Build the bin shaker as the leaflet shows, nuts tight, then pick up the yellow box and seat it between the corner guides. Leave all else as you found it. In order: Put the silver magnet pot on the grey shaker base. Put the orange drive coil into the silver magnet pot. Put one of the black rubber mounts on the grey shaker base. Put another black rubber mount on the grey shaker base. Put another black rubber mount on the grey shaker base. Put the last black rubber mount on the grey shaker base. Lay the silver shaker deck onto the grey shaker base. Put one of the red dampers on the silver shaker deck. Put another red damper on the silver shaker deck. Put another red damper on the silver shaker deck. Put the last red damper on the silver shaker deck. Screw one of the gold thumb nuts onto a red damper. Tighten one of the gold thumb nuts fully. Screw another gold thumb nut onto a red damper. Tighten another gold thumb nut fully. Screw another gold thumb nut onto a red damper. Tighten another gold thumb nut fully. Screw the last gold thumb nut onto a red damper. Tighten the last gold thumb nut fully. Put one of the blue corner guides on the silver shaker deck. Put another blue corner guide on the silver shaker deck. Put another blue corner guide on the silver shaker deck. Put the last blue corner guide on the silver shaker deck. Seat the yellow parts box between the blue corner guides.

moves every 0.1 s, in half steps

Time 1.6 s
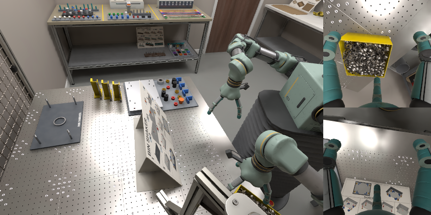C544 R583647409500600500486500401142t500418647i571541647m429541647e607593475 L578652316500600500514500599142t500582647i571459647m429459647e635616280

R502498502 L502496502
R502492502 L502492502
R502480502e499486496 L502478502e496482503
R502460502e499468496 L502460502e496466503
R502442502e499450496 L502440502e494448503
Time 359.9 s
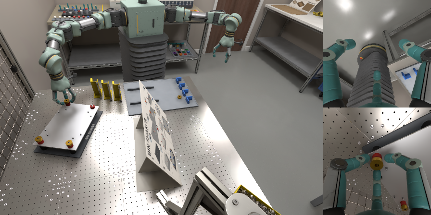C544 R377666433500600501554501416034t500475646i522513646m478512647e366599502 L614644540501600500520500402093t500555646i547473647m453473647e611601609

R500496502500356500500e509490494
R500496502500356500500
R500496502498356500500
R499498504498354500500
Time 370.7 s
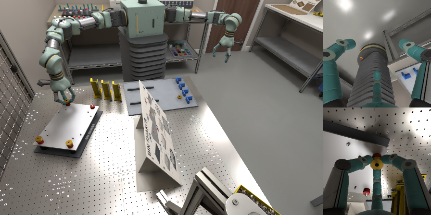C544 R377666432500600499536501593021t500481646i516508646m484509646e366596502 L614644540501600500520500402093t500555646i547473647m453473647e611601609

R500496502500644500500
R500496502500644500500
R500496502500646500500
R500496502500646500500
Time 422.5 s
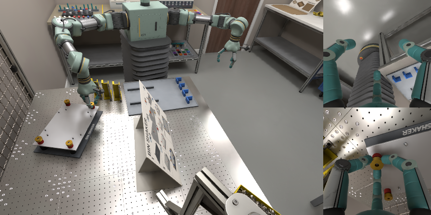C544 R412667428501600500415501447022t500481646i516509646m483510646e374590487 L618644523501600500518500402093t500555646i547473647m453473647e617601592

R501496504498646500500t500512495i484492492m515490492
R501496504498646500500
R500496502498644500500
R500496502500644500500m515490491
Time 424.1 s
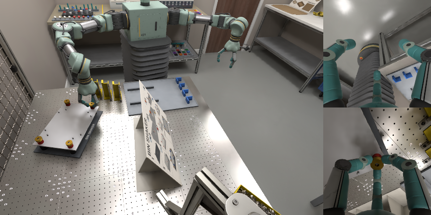C544 R412667428499600501593501537022t500481646i516509646m484510646e374596486 L618644523501600500518500402093t500555646i547473647m453473647e617601592

R500496502500644500500e504510497
R500496502500646500500
R500496500500646500500
R500496502500646500500
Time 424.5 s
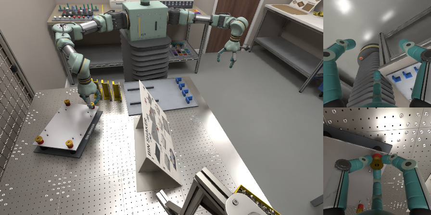C544 R412667428499600502594501466022t500481646i516509646m484510646e374597486 L618644523501600500518500402093t500555646i547473647m453473647e617601592

R500496502500646500500
R498496502498622500500t500506497i492496496m507495496e502504500
R498496502498580500500t500500499i500500501m501500500
Rt500499500i501501500m499501500
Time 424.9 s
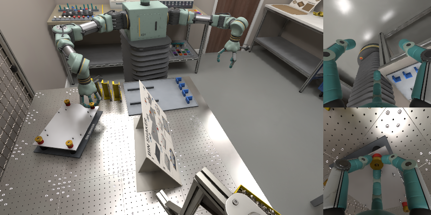C544 R412667428500600501543501410023t500480646i516509646m483509646e373598487 L618644523501600500518500402093t500555646i547473647m453473647e617601592

Rt500498500i502502500m498501500
Rt500497500i503502499m497501499
Rt500496500i503502500m497501500
Ri503502500
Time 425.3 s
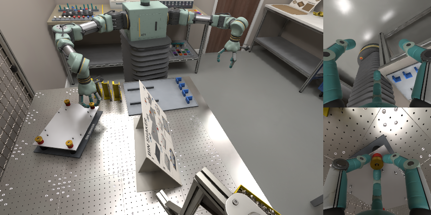C544 R412667428500600501534501406030t500476646i520511646m480511646e373598487 L618644523501600500518500402093t500555646i547473647m453473647e617601592

R500498502m498501500
R500498502500494500500
R500498502500458500500i501501500m499501500
R500498502500414500500
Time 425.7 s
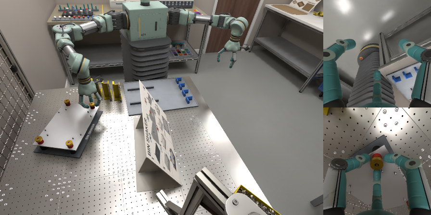C544 R412667428500600501539501408034t500475647i522512646m478512646e373598487 L618644523501600500518500402093t500555646i547473647m453473647e617601592

R498498502500382500500
R498498502500368500500
R498496502500364500500
R500496502500364500500
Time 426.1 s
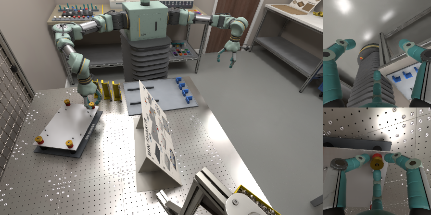C544 R412667428500600501590501456035t500474647i522513646m478513646e373597487 L618644523501600500518500402093t500555646i547473647m453473647e617601592

R500496502500362500500
R500498502500362500500
R500498502500362500500
R500496502500364500500e507486497
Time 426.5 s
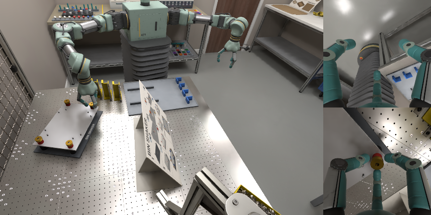C544 R412667428499600501597501523035t500474647i522513646m478513646e374596486 L618644523501600500518500402093t500555646i547473647m453473647e617601592

R500498502500364500500
R500496502500364500500
R498498502500362500500
R499498504500362500500
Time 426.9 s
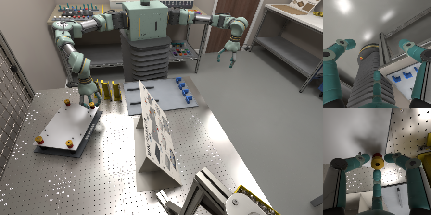C544 R412667428499600500544500590035t500474647i522513646m478513646e374594486 L618644523501600500518500402093t500555646i547473647m453473647e617601592

R499498504500362500500
R498496502500364500500
R498496502498364500500
R500496502498364500500e506490497
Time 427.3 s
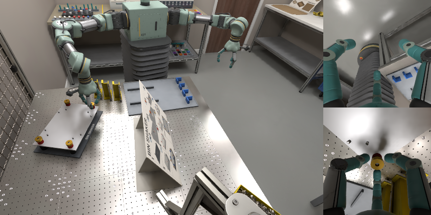C544 R412667428499600499468500595035t500474647i522513646m478513646e374593487 L618644523501600500518500402093t500555646i547473647m453473647e617601592

R500498502500362500500
R500496502500362500500
R498498502500362500500
R498496502500364500500
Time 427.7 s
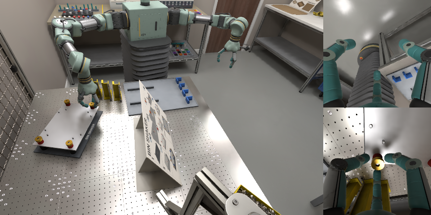C544 R412667428500600499410500544035t500474647i522513646m478513646e374591487 L618644523501600500518500402093t500555646i547473647m453473647e617601592

R498498502500364500500
R498498502500364500500
R498498502500362500500
R498498502500362500500t500504500i497498500m503498500e511490494
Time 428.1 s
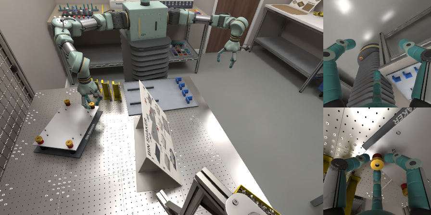C544 R412667428501600499403500477035t500474647i522513646m478513646e374591487 L618644523501600500518500402093t500555646i547473647m453473647e617601592

R500496502500362500500t500505500i492495500m508495500
R500496500500370500500t500508500i493496500m509495500
R500496502500408500500t500505500m501499500
R500498502500450500500t500501500i498499499m502499499
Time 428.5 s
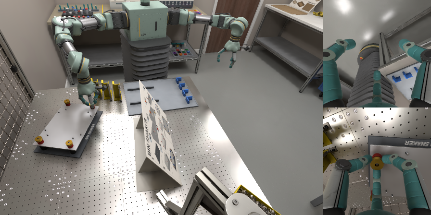C544 R412667428501600500451500413024t500480647i517510647m482510648e375589486 L618644523501600500518500402093t500555646i547473647m453473647e617601592

R500498502500482500500t500509495i487492493m515493492
R498498502t500518490i477486485m526487484
Rm525487485
R498496502500508500500i479487487m524488486
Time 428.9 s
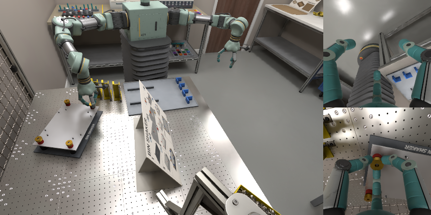C544 R412667428501600500458501409021t500482646i515509646m483509646e375589486 L618644523501600500518500402093t500555646i547473647m453473647e617601592

R498496502500544500500
R500496502500588500500
R500496502500622500500
R500496502500636500500
